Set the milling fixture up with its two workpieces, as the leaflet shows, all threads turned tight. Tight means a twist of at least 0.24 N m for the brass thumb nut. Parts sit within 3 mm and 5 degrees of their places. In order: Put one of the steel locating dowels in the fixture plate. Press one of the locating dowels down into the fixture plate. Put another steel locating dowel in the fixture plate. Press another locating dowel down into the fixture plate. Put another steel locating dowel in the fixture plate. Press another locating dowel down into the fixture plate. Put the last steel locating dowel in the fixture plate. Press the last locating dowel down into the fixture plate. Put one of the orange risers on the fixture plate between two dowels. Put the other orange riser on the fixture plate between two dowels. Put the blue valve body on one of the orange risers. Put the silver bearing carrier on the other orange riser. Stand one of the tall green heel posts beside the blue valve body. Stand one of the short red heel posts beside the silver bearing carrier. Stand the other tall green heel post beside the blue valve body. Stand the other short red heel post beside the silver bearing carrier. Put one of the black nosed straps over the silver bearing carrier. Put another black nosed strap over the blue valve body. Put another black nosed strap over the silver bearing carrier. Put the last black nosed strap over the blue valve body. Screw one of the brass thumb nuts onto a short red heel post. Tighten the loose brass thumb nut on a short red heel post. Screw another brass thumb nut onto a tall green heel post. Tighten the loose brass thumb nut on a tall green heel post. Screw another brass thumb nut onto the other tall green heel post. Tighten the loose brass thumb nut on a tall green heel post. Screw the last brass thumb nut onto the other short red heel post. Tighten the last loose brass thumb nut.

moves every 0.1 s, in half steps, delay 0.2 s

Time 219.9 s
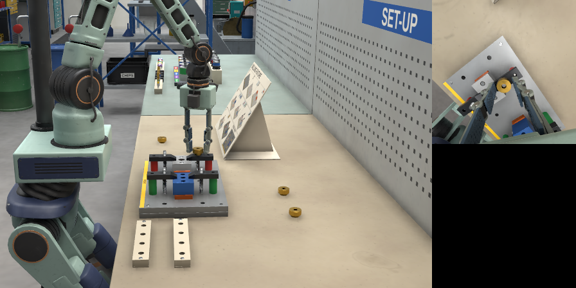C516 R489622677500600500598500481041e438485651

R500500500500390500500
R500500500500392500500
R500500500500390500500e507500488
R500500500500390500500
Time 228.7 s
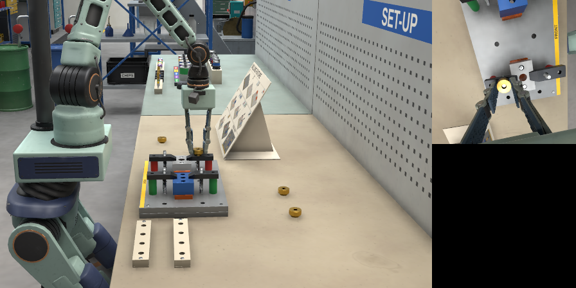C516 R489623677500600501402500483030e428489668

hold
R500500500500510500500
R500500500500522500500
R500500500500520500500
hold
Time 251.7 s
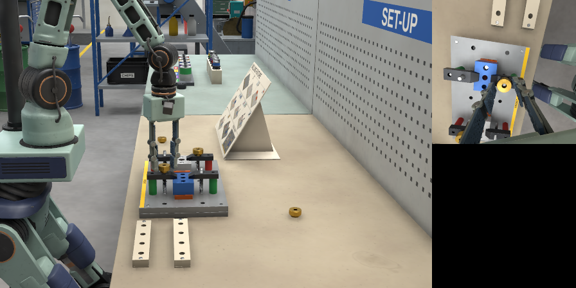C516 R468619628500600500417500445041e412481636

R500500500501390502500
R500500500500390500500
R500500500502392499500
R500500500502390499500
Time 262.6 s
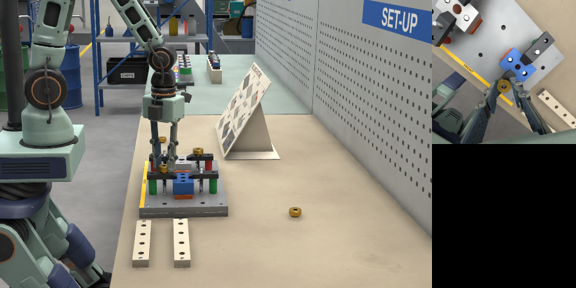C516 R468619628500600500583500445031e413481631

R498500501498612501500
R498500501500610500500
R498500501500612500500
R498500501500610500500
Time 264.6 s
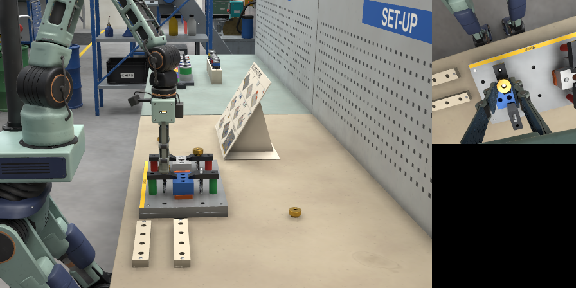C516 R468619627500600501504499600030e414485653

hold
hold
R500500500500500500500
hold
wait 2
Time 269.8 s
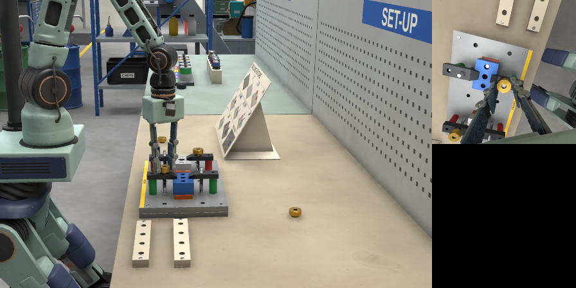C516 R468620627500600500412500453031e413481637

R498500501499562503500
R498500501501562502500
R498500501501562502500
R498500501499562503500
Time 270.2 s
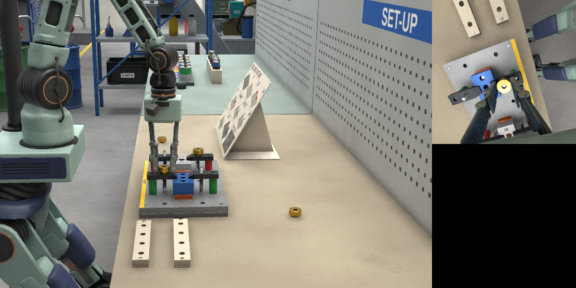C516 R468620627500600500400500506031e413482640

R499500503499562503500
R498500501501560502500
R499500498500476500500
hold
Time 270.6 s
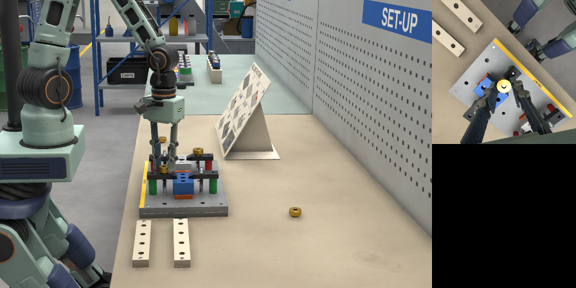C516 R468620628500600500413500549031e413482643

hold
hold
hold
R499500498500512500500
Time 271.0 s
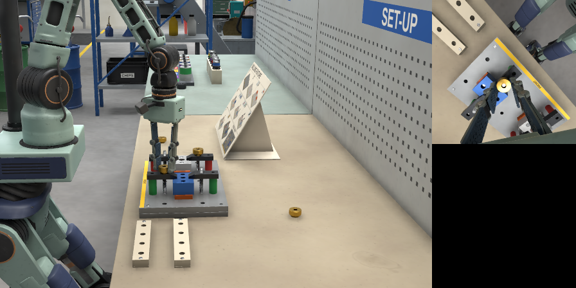C516 R468620628500600500409500541031e413482642

R499500498500524500500
R499500498500518500500
hold
hold
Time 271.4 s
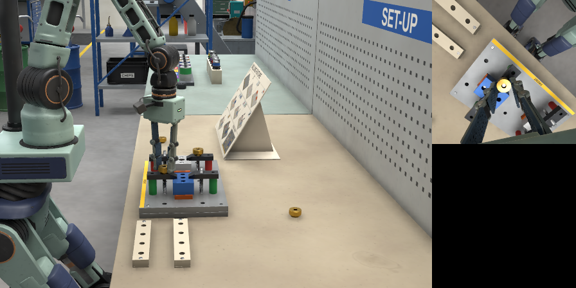C516 R468620627500600500413500550031e413482642

R499500498500526500500
R499500498500546500500
R500500500500534500500
R501500502498512501500
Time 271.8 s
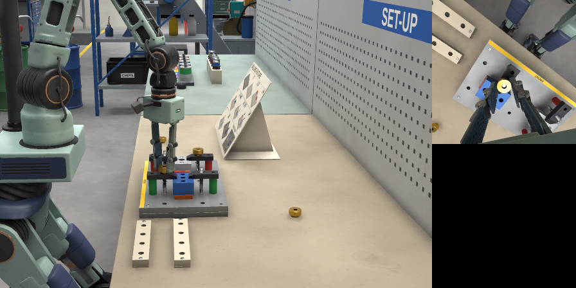C516 R468620627500600501421500562030e413482643

hold
hold
R500500500500514500500
R500500500500526500500
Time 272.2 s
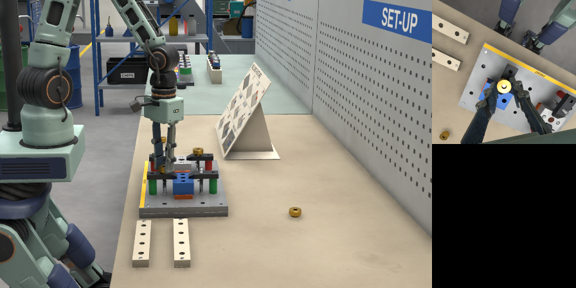C516 R468620627499600500427500569030e413483644

R501500502500520500500
R501500502500510500500
hold
hold
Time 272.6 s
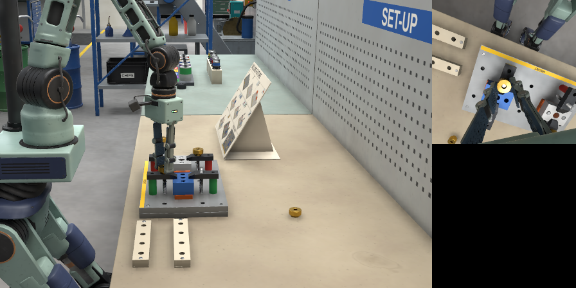C516 R468620627499600500435500576030e414483645

R500500500502502499517
hold
R500500500500502500500
hold
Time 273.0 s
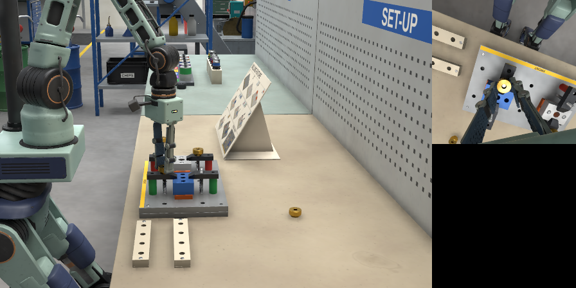C516 R468620627500600500436500577034e414483645

hold
hold
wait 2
R502478499500500500506
R506456499
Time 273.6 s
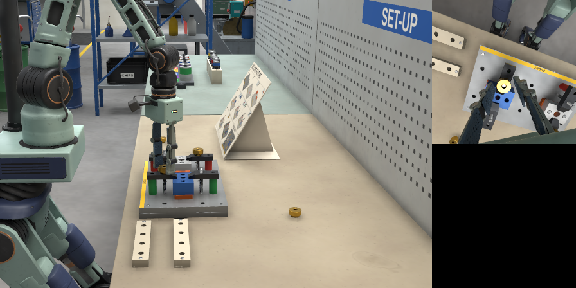C516 R468620627500600500437500577047e414483645

R527456496500496500500
R548470490500492500500
R567486487500482500500
R579494484500472500500
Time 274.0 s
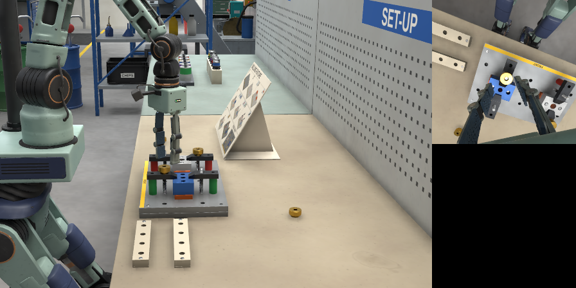C516 R472612626500600500435500576053e409481641

R582500482500466500500
R582504482500464500500
R578504482499466498500
R579504484501466497500
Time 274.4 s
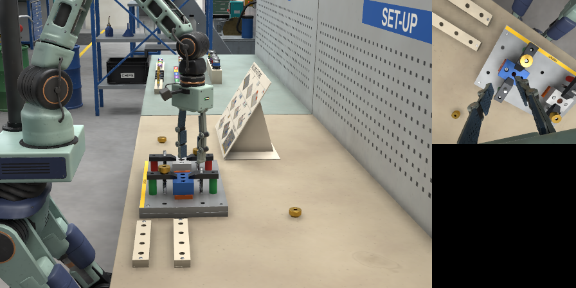C516 R489611623499600500420499560053e422486648

R579508484501466497500
R578512482499466498500
R576518483499466498500
R575524486501466497500
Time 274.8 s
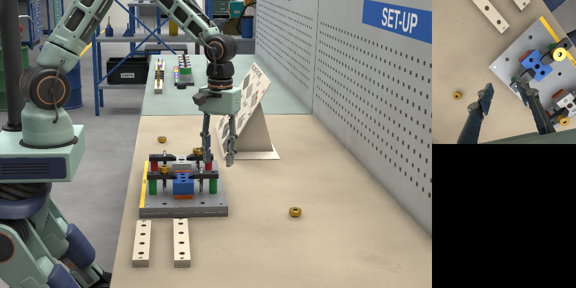C516 R506612619499600500407499537053e437494648

R575528486501466497500
R576528483499466498500
R576528483499466498500
R574530484501466497500
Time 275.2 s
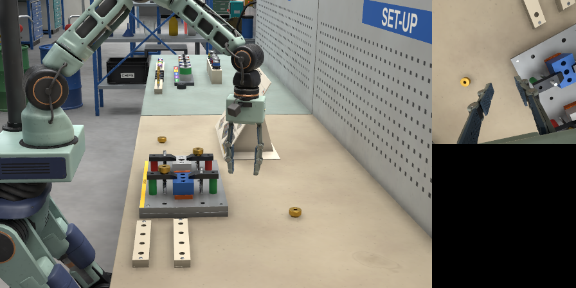C516 R521617616500600500401500515053e450503645

R574528484501466497500e552558479
R574528484499466498500
R577532485499468498500
R573532485501472497500
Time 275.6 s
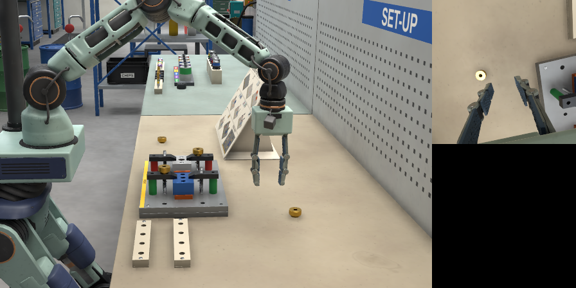C516 R539624612500600500401500485053e463515640

R556534488501482497500
R539532492501492497500
R520520495
R505506497499500498500
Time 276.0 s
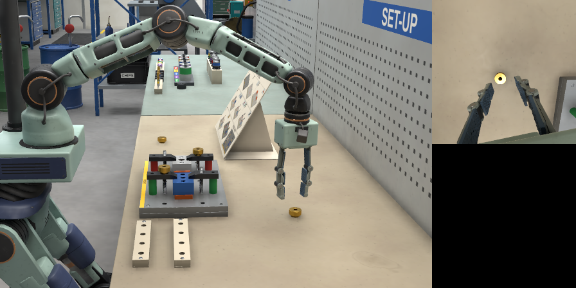C516 R553632609500600500405500468053e473531634

hold
R501498502
R500502500
R501520502
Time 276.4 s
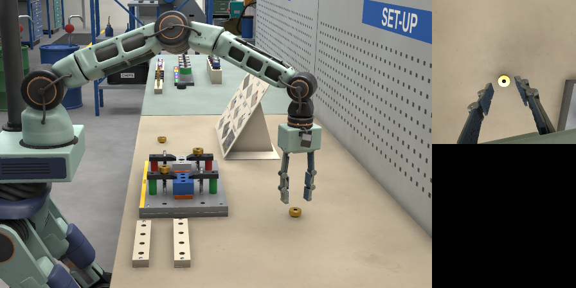C516 R554633609500600500405500468053e475534632

R502536504
R502542504
R498536501
R500520500
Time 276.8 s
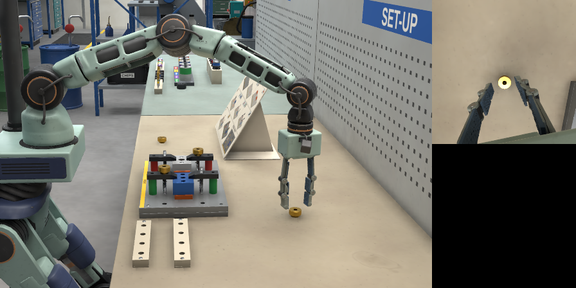C516 R555638609500600500405500468053e475536633

hold
R500500500
R500500500500498500466
R500500500
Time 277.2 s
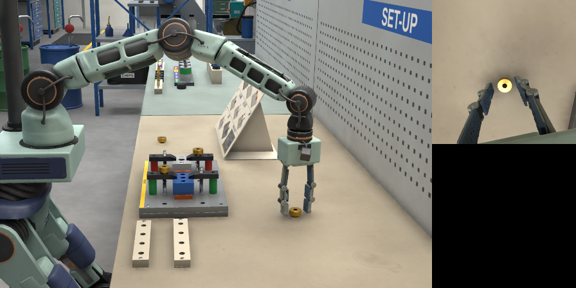C516 R555642610500600500405500468053e476539633

hold
hold
hold
hold
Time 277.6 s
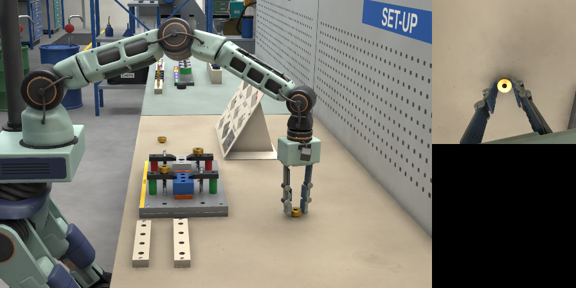C516 R555642610501600500406500467031e476538633

hold
hold
R490476503
R478452506500496500500
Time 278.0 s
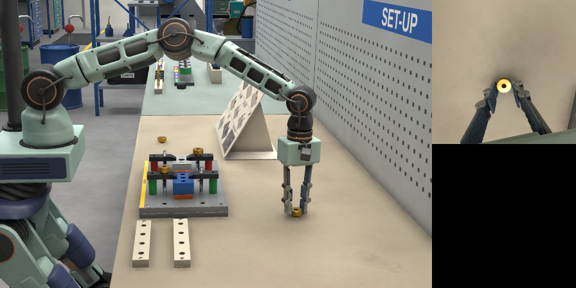C516 R555642610500600500406500467031e476538633

R461442512500486500500
R444452518501474502500
R435458523501468502500
R434462521500466500500
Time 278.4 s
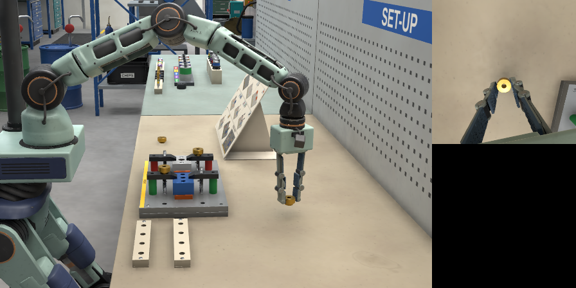C516 R549633611501600500408501460031e472529635

R434466521501464502500
R434468521499464503500
R437468522499466503500
R435466523501466502500
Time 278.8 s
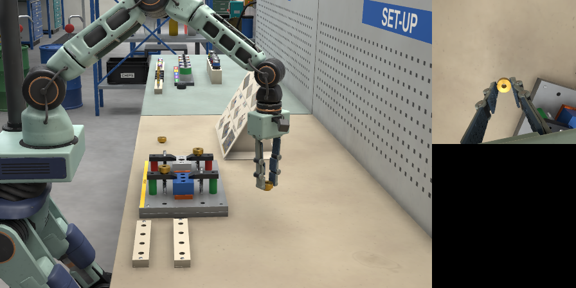C516 R534625616501600500422501437031e461513637

R434466521501464502500
R435468518501466502500
R436468520499466503500
R434470521499466503500
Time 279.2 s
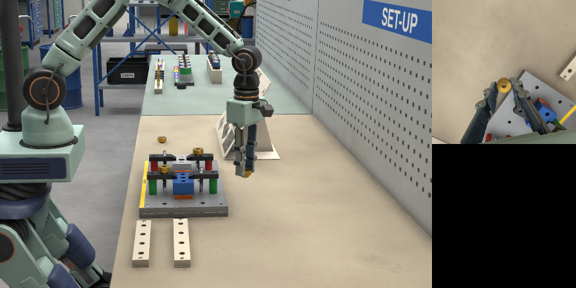C516 R522619620501600500439501421031e449500638

R433472522500464500500
R433476522500464500500
R433484522501470502500
R437494522501474502500
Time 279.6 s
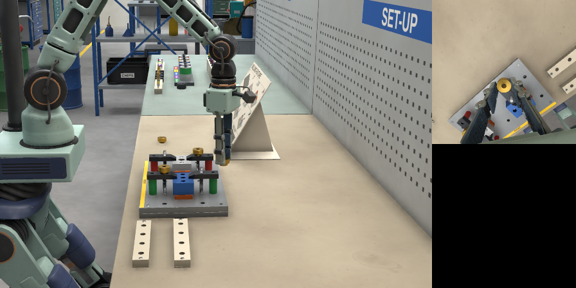C516 R505612625502600500465501406031e436491637

R453510514499484503500
R473524509499494503500
R489520505501498502500
hold
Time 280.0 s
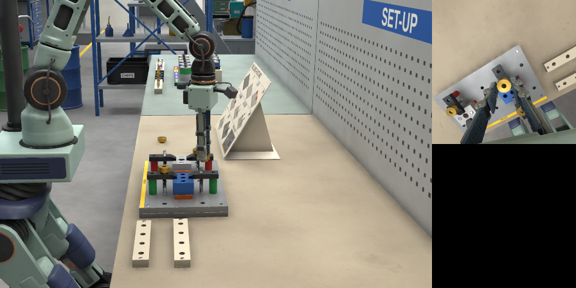C516 R494612629501600500480500402031e425485635

hold
hold
hold
R500504500
R500508500
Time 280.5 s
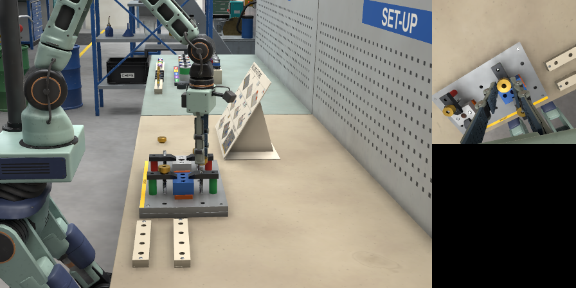C516 R493614629501600500481500402031e426486635

R500510500
R500510500
R500508500
R500508500
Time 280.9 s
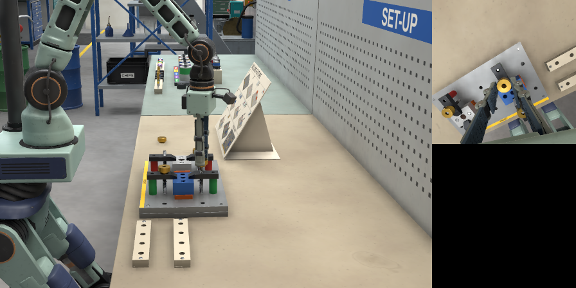C516 R493615629500600500481500402031e427486635

R500508500
R500508500
R500508500
R500508500
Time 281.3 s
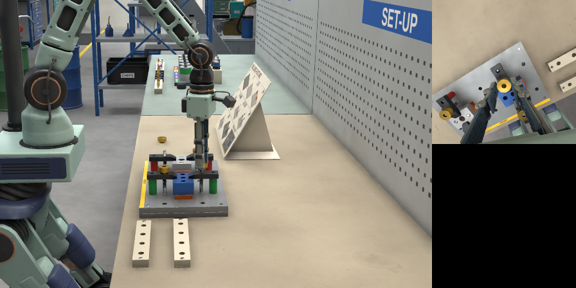C516 R493617629501600500481500402031e428487636

R500500500
hold
hold
hold
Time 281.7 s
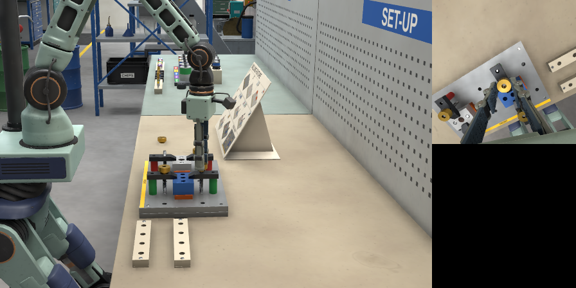C516 R493618629500600500481500402031e429487636

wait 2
R501500502500546500500
R501500502500592500500
R501500502500608500500
R500500500500610500500
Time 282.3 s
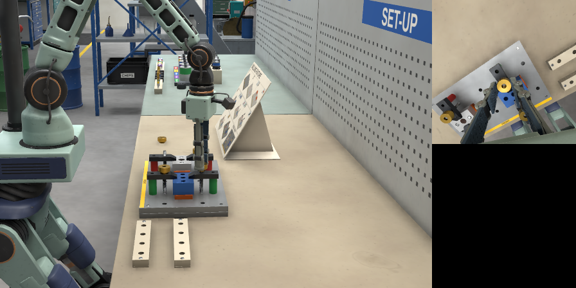C516 R493618629500600500468500405031e429487636

R500500500500610500500
R500500500500610500500
R500500500500610500500
R500500500500608500500
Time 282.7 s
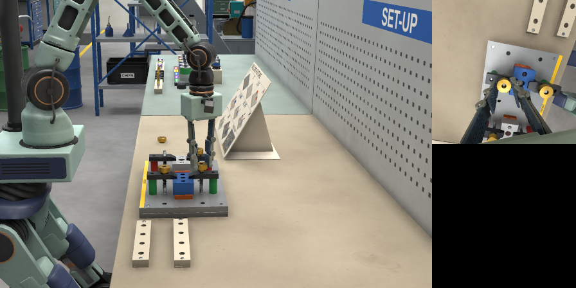C516 R493618629501600500409501459031e429488641

R500500500500610500500
R500500500500612500500
R500500500500612500500e502514541
R500500500500608500500
